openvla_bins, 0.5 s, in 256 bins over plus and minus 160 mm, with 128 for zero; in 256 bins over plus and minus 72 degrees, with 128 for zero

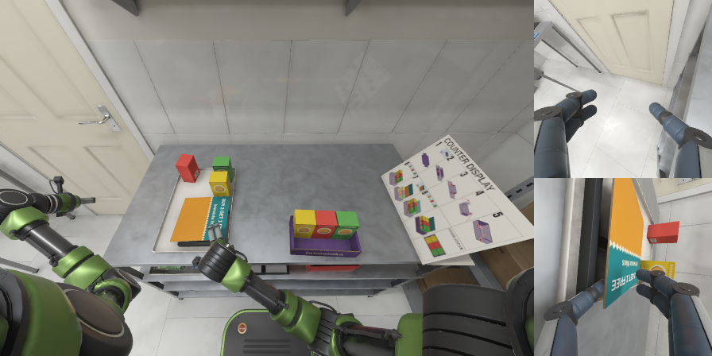R -185 206 719, -33 -31 89, -19 -90 -39, 36, tips 0 -27 145, 12 26 147, -12 25 147. L -714 84 719, -51 4 86, 86 -1 51, 72, tips 0 45 145, 12 -44 147, -12 -44 147. Base. Head 0 50. Camera 1590, 0 -64 -77

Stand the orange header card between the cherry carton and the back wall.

128 127 129 128 128 128 72 128 128 128 128 128 128 128 128 128 128 128 128 128 128 128 147 128 128 128 128 128 128 128 128 128 128 128 128 128 128
